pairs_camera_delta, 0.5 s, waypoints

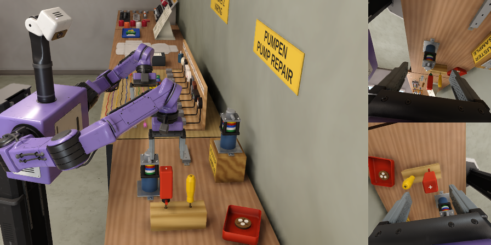R -55 102 1321, -3 91 41, -99 2 -11, 84. L -160 -81 1694, 4 99 -15, 99 -2 12, 93. Base. Camera 938, 4 -90 -43

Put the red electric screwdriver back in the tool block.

done
